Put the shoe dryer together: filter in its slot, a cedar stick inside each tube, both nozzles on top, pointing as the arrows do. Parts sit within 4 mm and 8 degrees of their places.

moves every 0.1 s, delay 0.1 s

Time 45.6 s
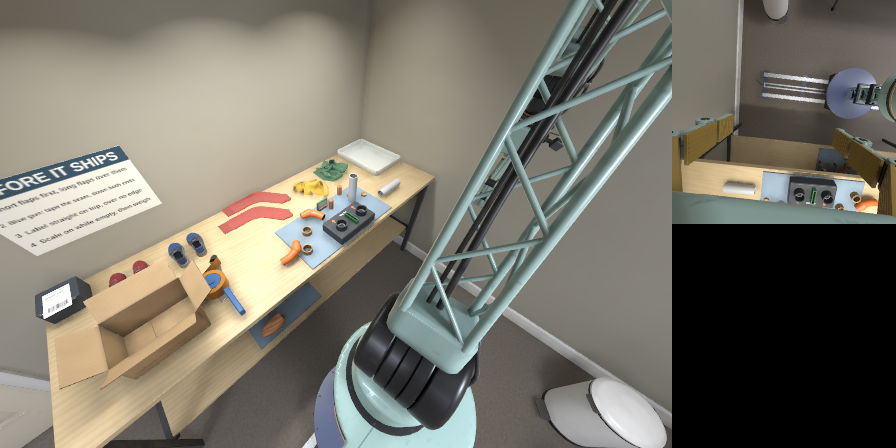C546 R630622402500600500427500432176e576458334

hold
B500498501
B500491504
B500482507
B501473511
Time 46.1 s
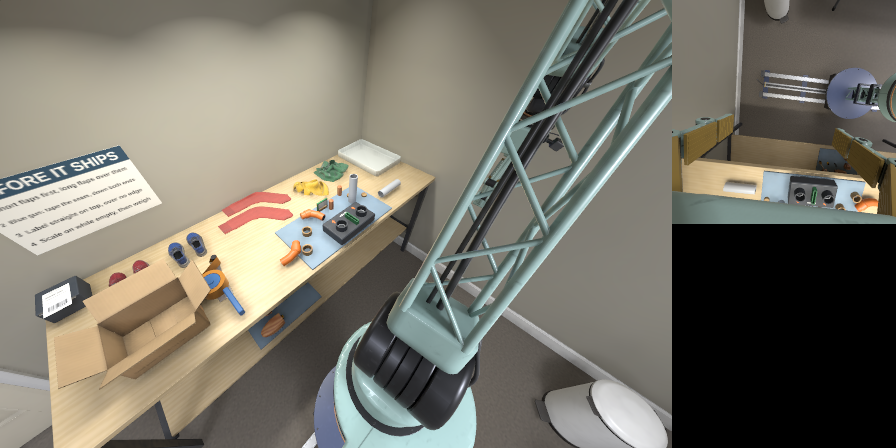C546 R630622402500600500427500432176e575458333

B501464515
B500456518
B499449520
B499444523
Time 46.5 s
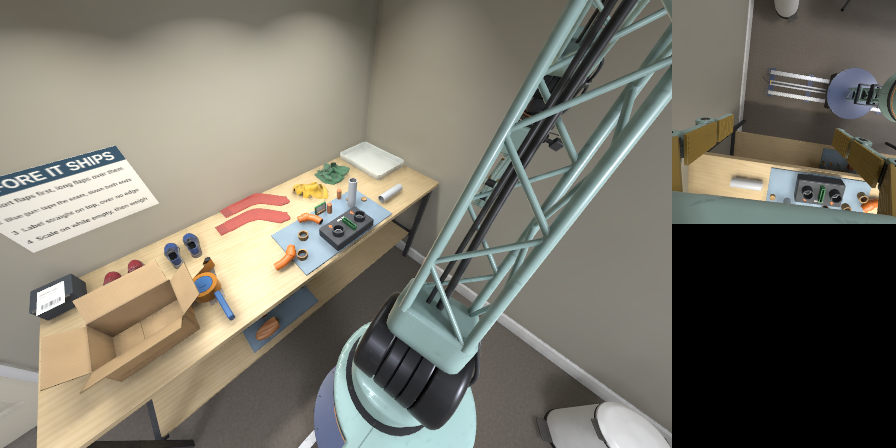C546 R630622402500600500427500432176e574457332

B498439525
B496436527
B495433528
B494432528
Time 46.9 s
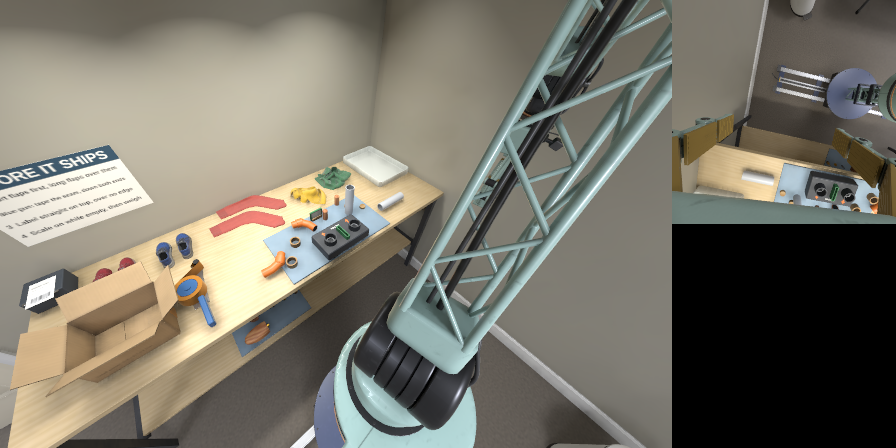C546 R630622402500600500427500432176e573458332

B492432528
B491434527
B491437526
B490440525
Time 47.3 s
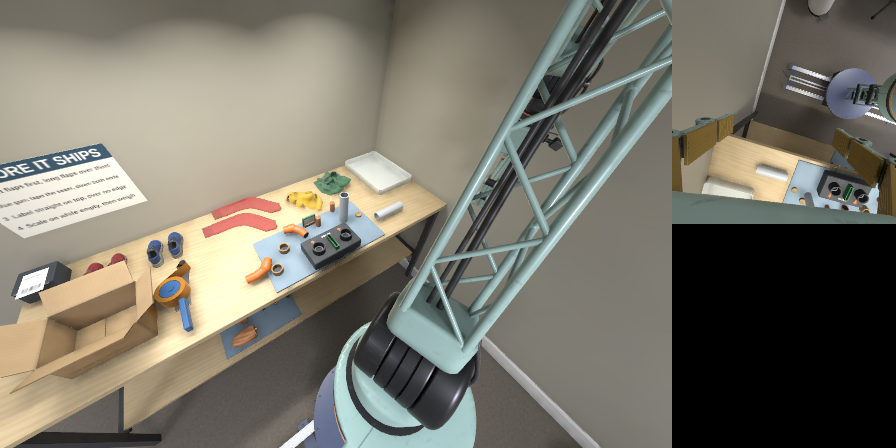C546 R630622402500600500427500432176e573458332

B489446523
B489453520
B491460517
B493467514
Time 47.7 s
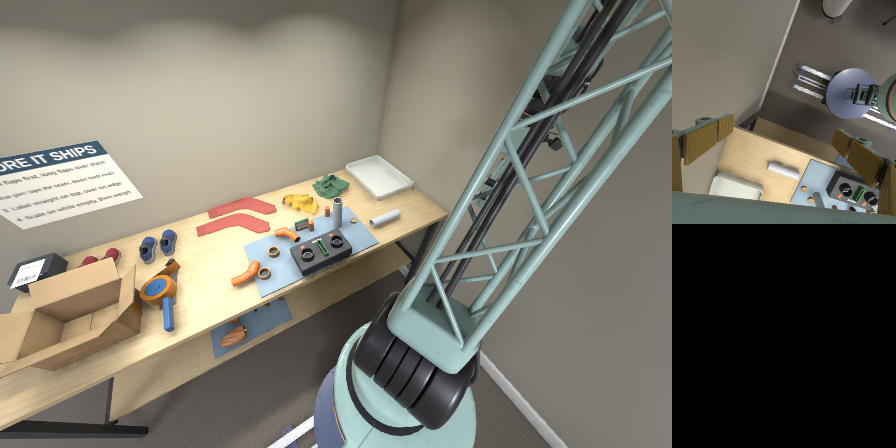C546 R630622402500600499427500432176e574458333

B494476510
B495485506
B498493503
hold
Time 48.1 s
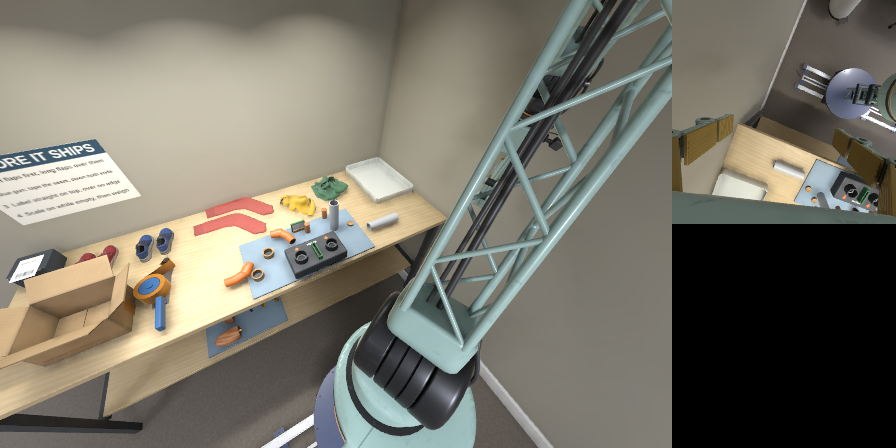C546 R630622402500600500427500432176e575458334

hold
hold
hold
hold
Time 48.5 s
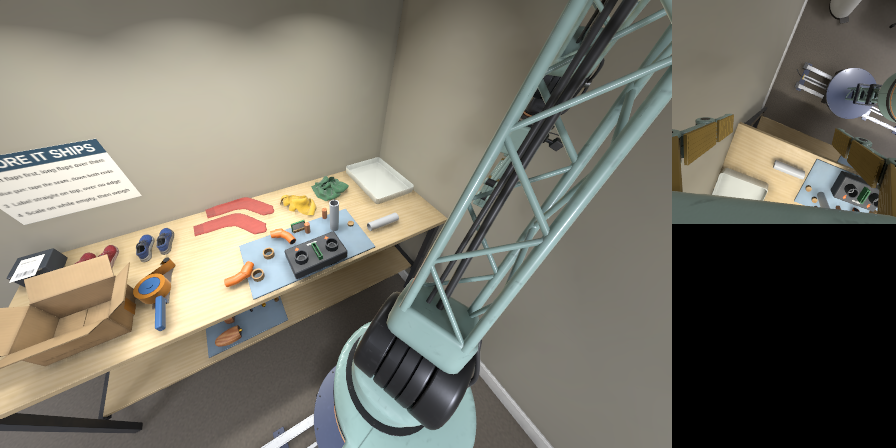C546 R630622402500600500427500432176e576458334

hold
R494501501500500500460
R486503502500500500460
R473505505500499500460
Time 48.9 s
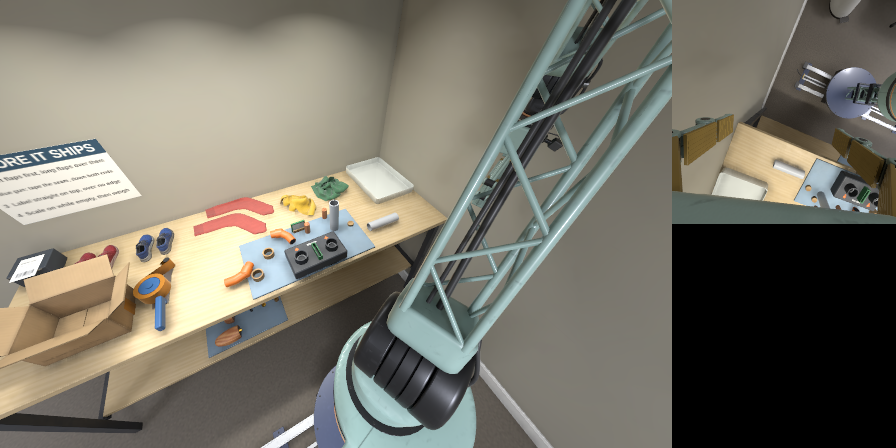C546 R628623402500600500427500432176e575458334

R462507507500498499460
R452509508500496499460
R447510508500494499460
R446511509500492498460
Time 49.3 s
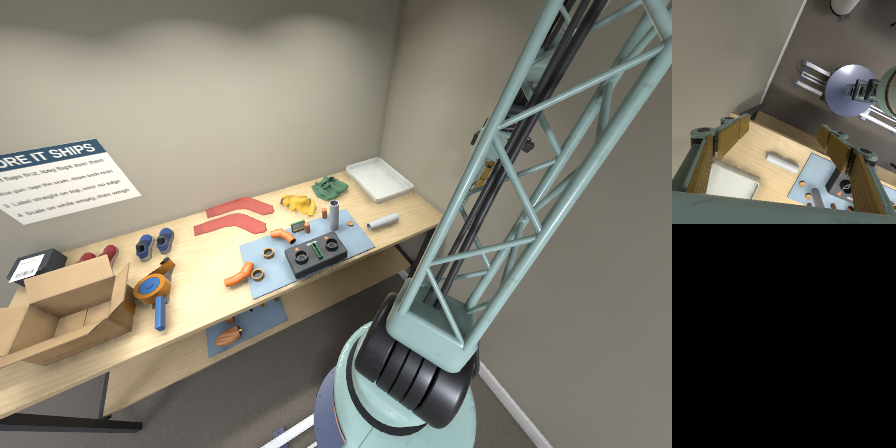C546 R612626405502600500430501429123e568456336

R445512509500490498460
R445512509500488498460
R446513508500488498460
R446513509500488499461
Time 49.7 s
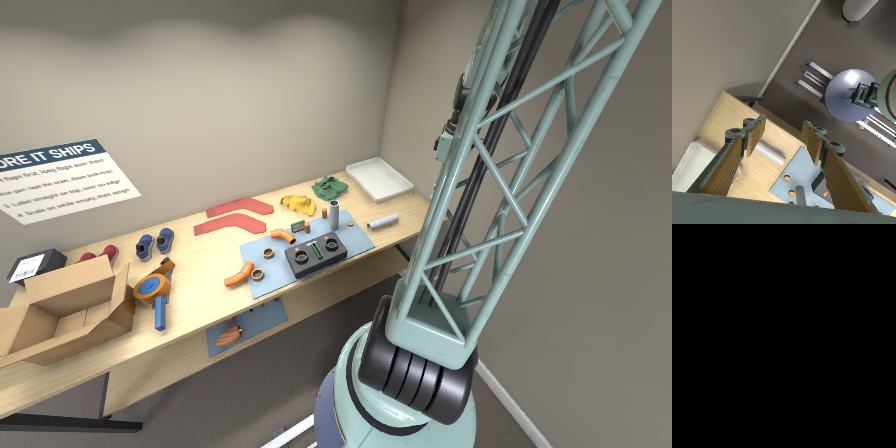C546 R589631409508600500441505419065e556455340

R445513509500487499500
R446513509500487498500
R446513509500487498500
R446514509500487499500
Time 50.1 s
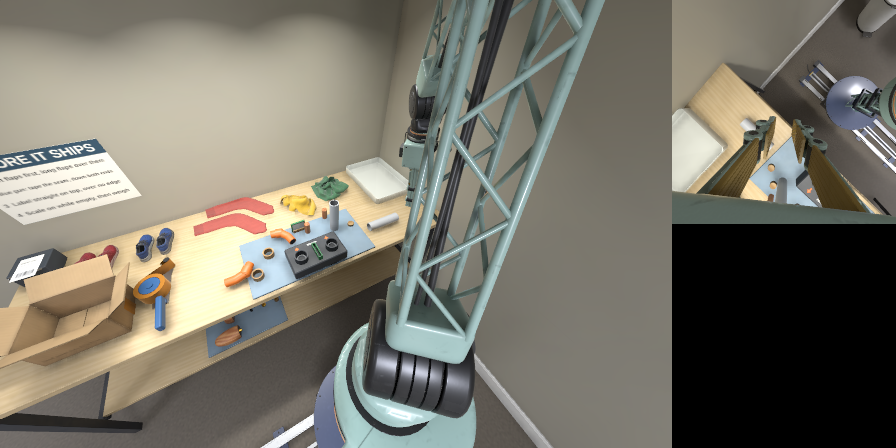C546 R566637412513599501457507410034e543455345

R446514509500488499500
R446514509500488499500
R446515509500487499500
R447516509500487499500
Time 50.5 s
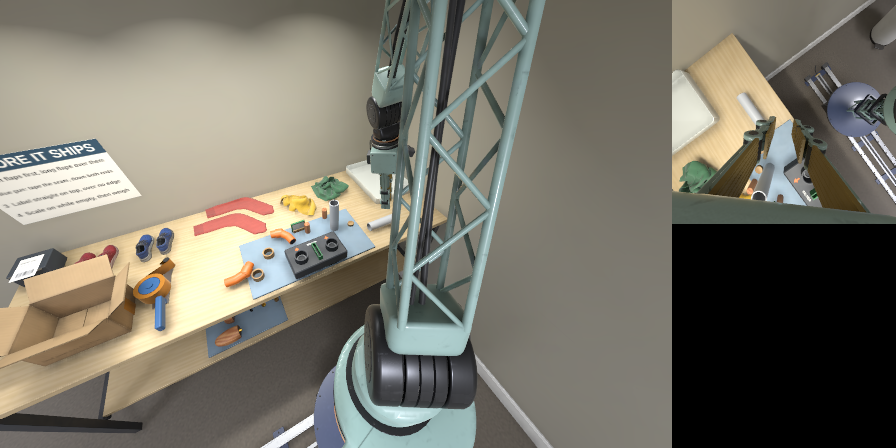C546 R543642416518598503474508404034e530458351

R447516509500487498500
R446515509500487498500
R446516509500488499500
R447516510500488499500
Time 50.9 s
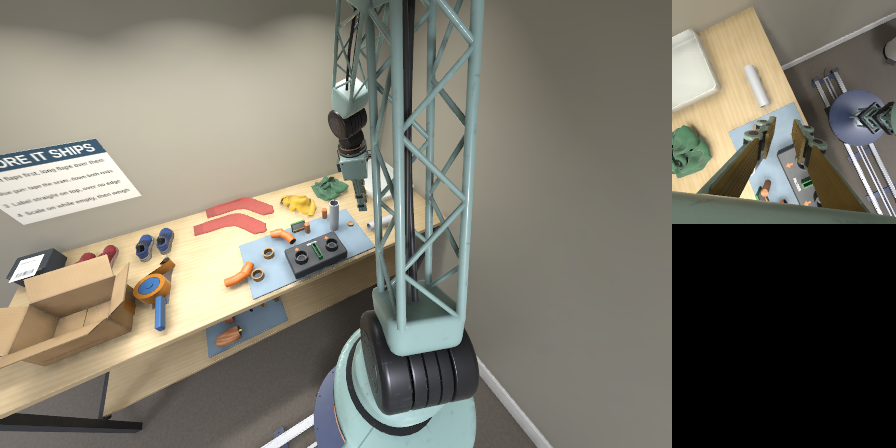C546 R521649420522597506493508401034e514462358

R447517510500487498500
R447518510500487498500
R447518510501487499500
R448518510500487499500
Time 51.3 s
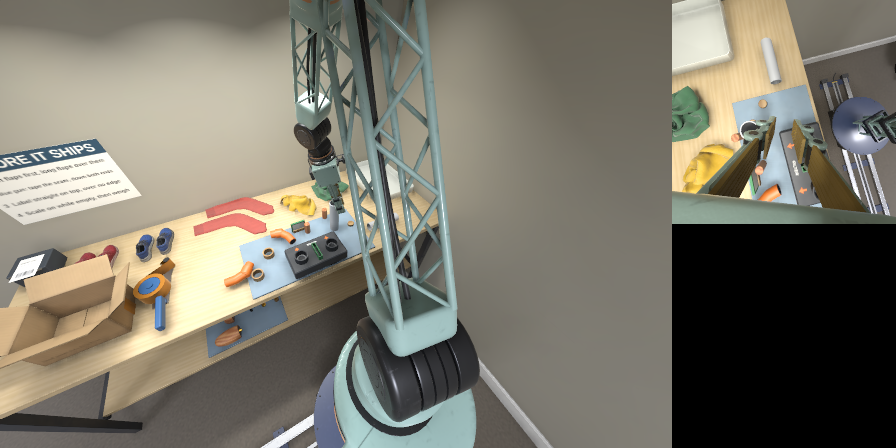C546 R498656424526596510511507401034e497469364

R448518510500487498500
R448520510500487498500
R448521510501487498500
R449521510501488499500
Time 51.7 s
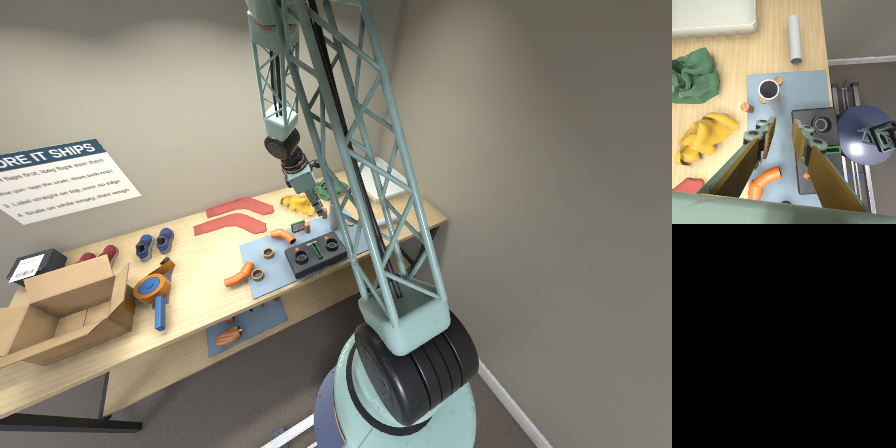C546 R476664427528595514530505405034e480477368

R449522511501490499500
R451524511500492499500
R453526511501493500500
R461527511501495501500
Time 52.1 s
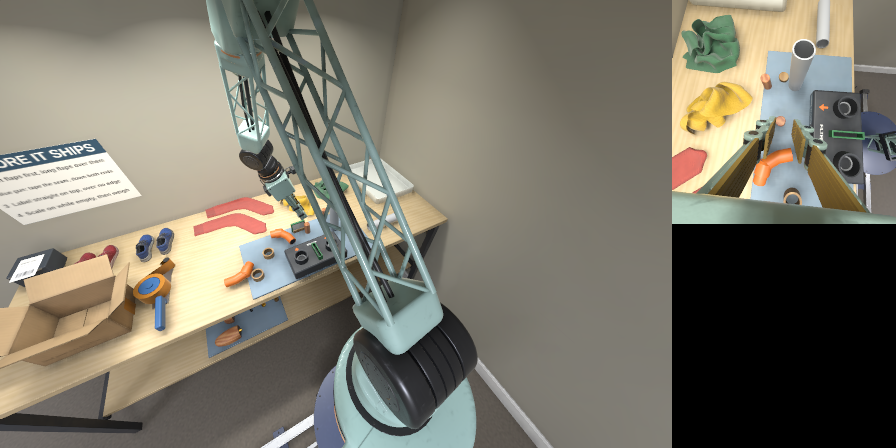C546 R455673432530594518543504410034e463488371

R470525510501497501500
R483521508
R494515505
R500507503
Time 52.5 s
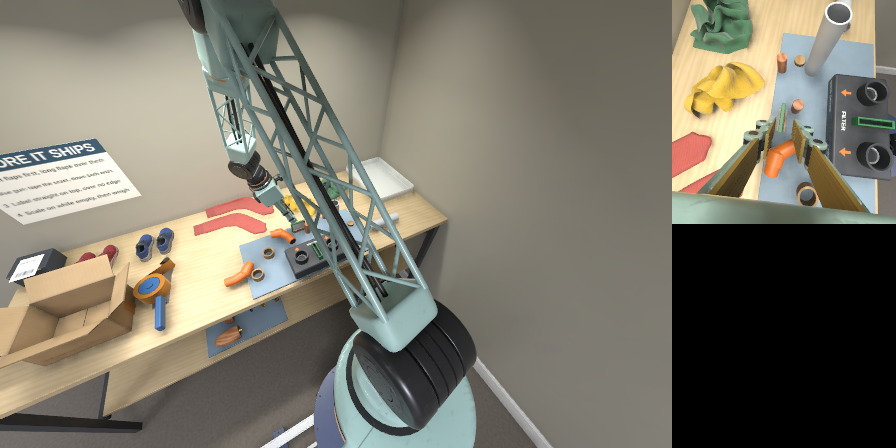C546 R444683435530594519546503411034e452499375

hold
hold
hold
R502506502499499500500
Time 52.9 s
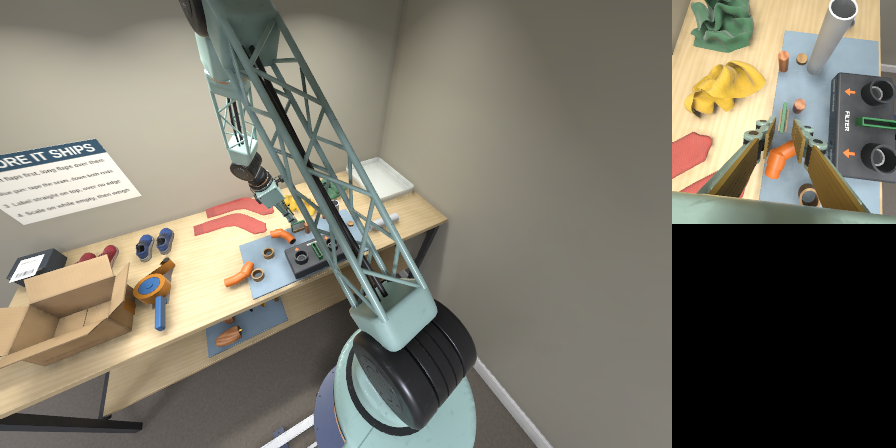C546 R444684435528594520546505411034e452500376

R504514504498499499500
R507525507497499499500
R509530508497499499500
R508526506498499499500
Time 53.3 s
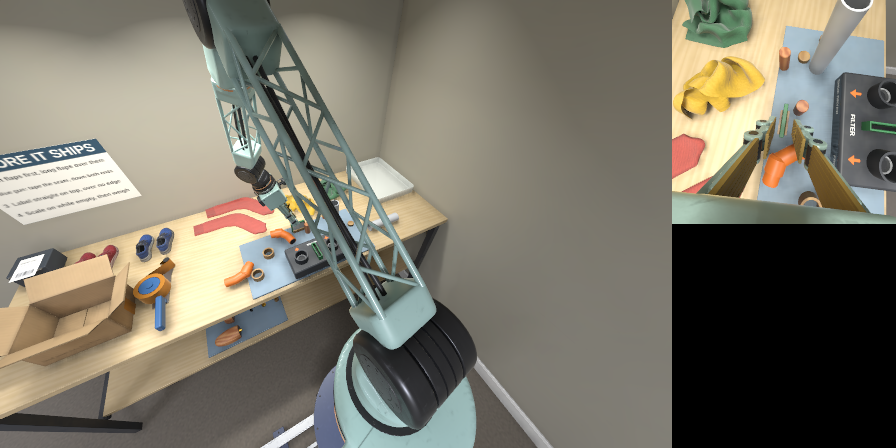C546 R446692438530594517547501412034e451504380

R505517504
R502507501
hold
hold
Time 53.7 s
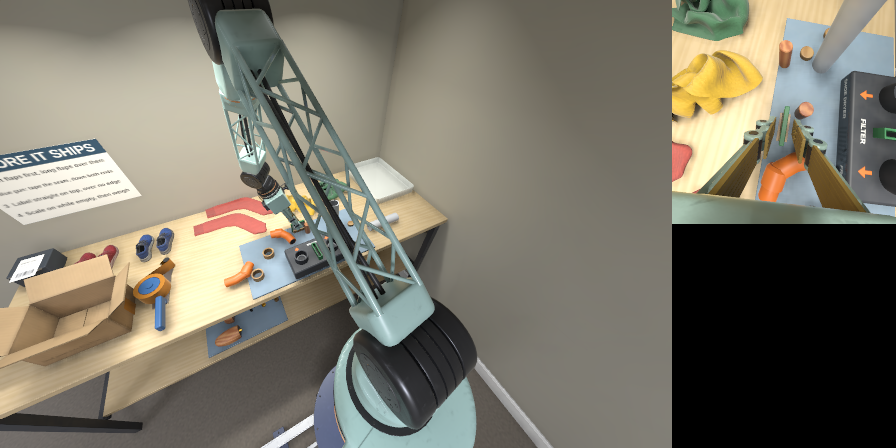C546 R448698439530594516548499412034e450511385

R500499500500500500466
hold
hold
hold
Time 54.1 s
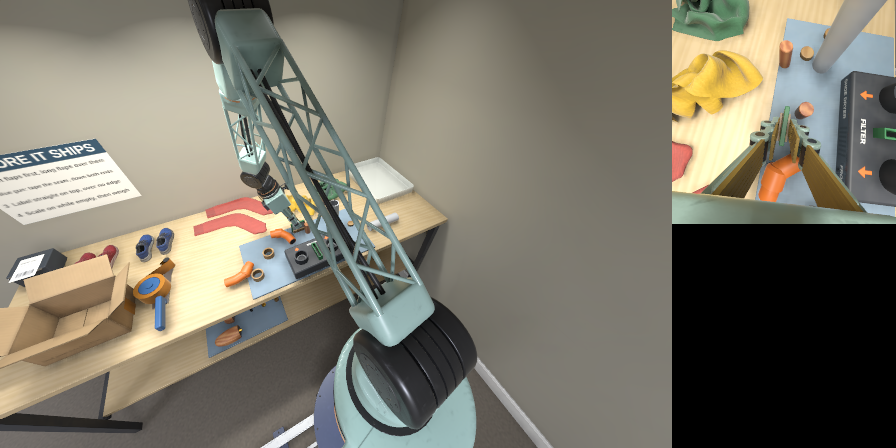C546 R448698439530594516548499412012e450511385

hold
hold
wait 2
R500494500
R500486500
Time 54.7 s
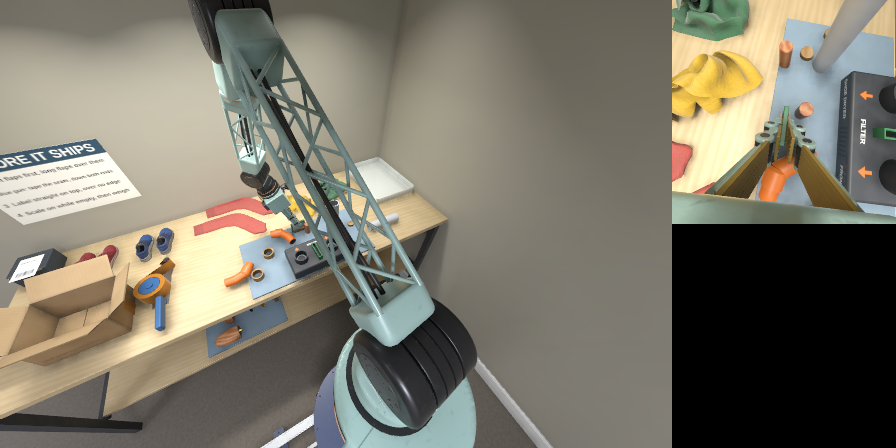C546 R448698439530594516548499412008e450511385

R500472500
R501461498
R503452496
R505448493499502500500
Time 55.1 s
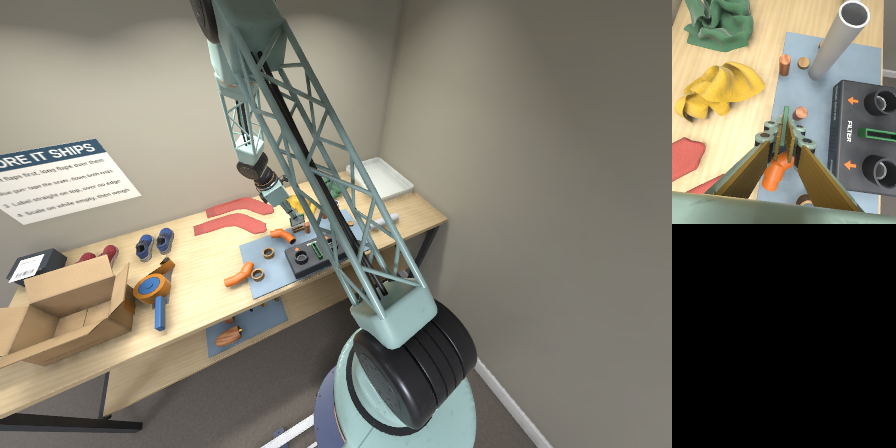C546 R448685438529594517548500412008e454503381

R507448490499505500500
R509451487499510500500
R509459488499515500500
R508469488498518500500
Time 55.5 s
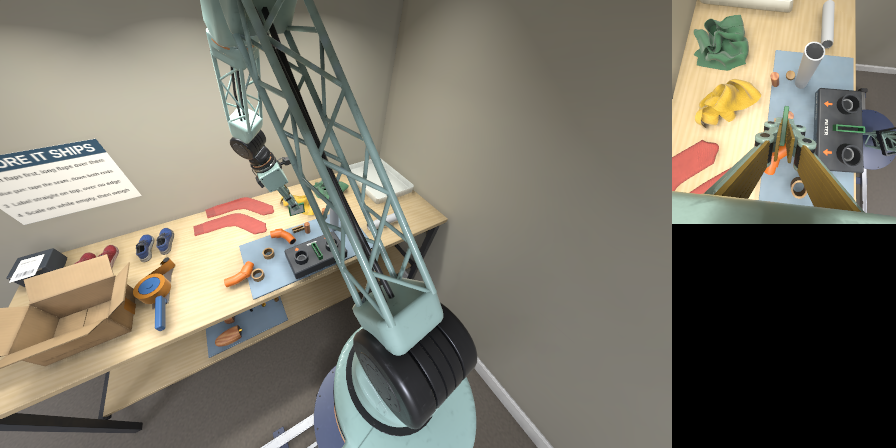C546 R452662434529595514537502407008e464484368

R508476489498519500500
R508478488499520500500
R509480486499520501500
R510483484499519501500
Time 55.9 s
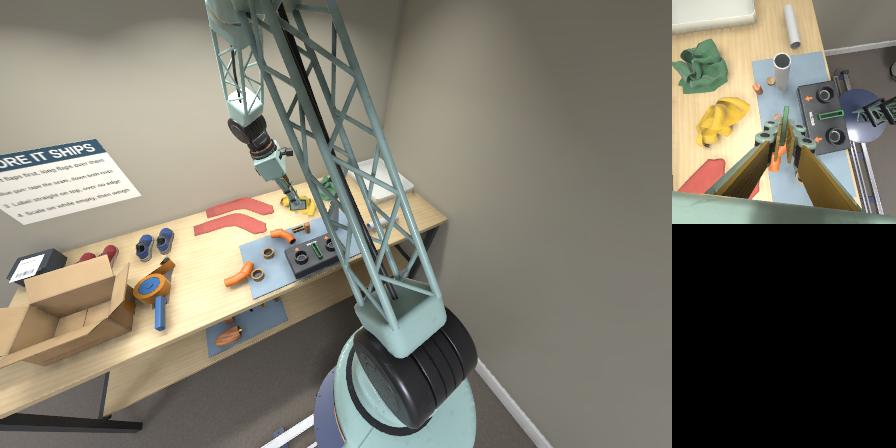C546 R455653429531595506513502401008e468480365

R512486482499519500500
R512490481499520500500
R513494480498520500500
R514499479498519500500
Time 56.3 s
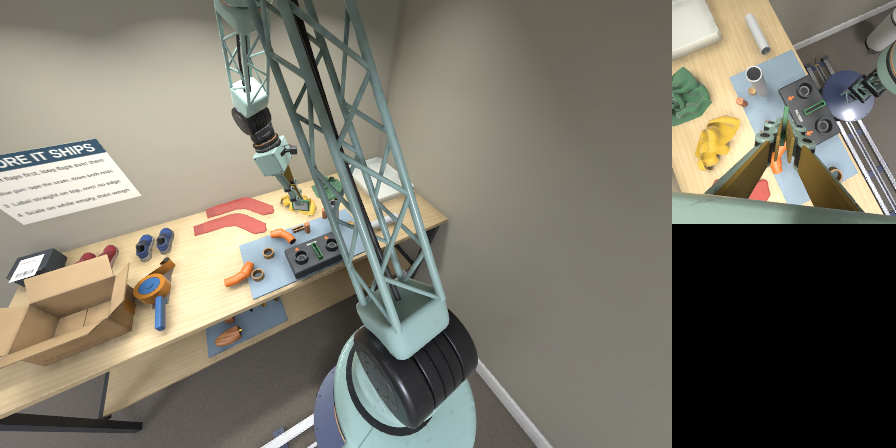C546 R460647422530595497485502401008e473475361

R514506479498519500500
R514509479499519500500
R513513480499520500500
R512514481499519500500
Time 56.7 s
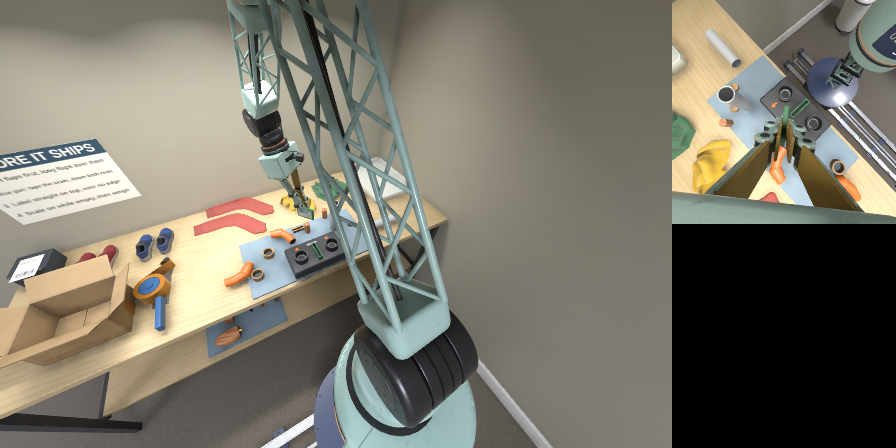C546 R466650412527596488458501409008e477474362

R511516483498519500500
R511518484498519499500
R510519485498519499500
R509520486499519499500
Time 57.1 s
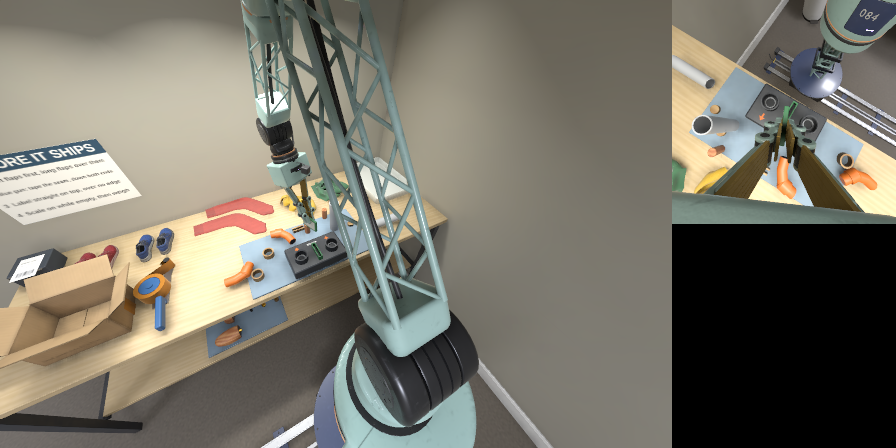C546 R470657405523595480434500425008e479476366

R509520486499519500500
R509523486499518500500
R509526487498516499500
R508528488499513499500
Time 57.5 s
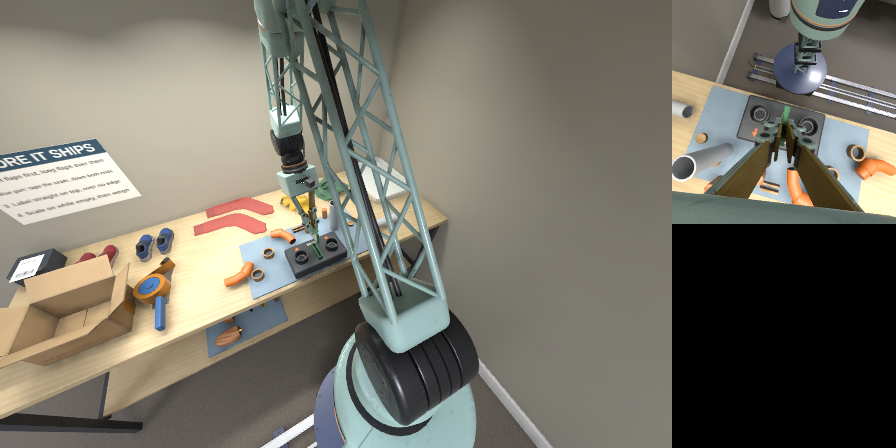C546 R474666399518594472416500445008e481480373

R504523493500507500500
R502515496
R501507499
R500502500500500500500
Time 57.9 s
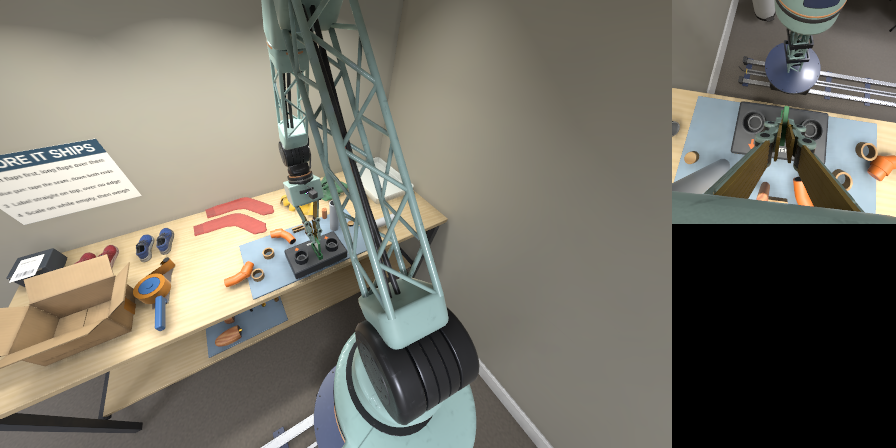C546 R476675397516594470412500453008e481486380

R500499500
hold
hold
R500505500
R500511501
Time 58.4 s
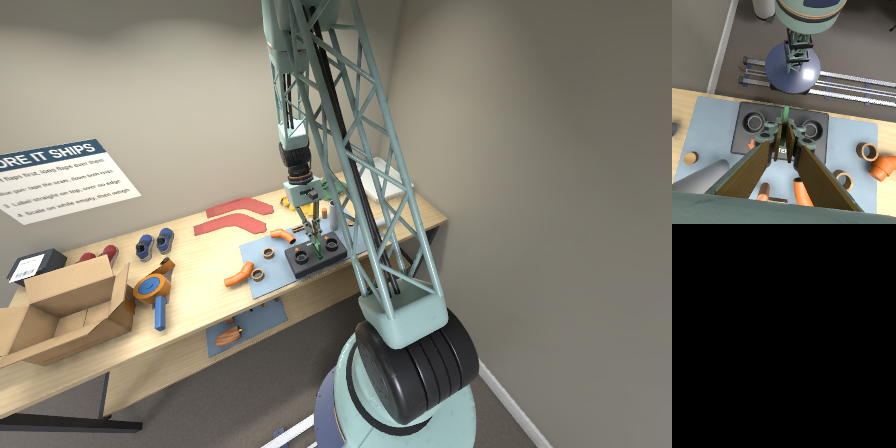C546 R476675397516594470412500453008e481487380

R500515501
R500514500
R500515500
R500515500
